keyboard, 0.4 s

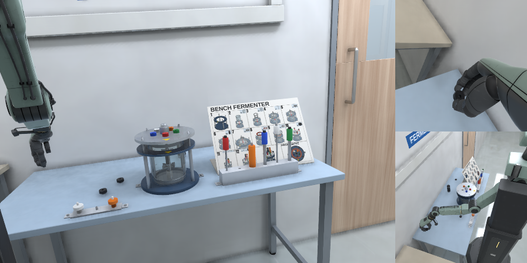R -736 358 1085, 0 100 0, -66 0 75, 18, tips 19 36 149, 31 73 150, 8 74 149, -13 52 68. Base. Camera 439, -2 24 97, 100 8 0

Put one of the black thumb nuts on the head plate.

> a1 r40 x15 index -1 -1 0
